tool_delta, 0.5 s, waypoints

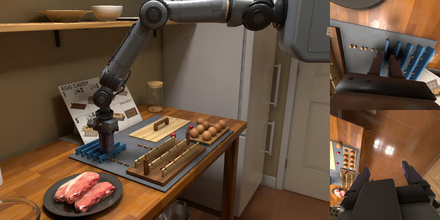R 600 115 1367, 0 100 0, 100 0 -6, 94. L -237 497 1072, 0 100 -1, -84 0 54, 24. Base. Camera 559, 0 30 95, 100 1 0

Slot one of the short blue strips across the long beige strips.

R500500500 L500499526500500500476 B500500500
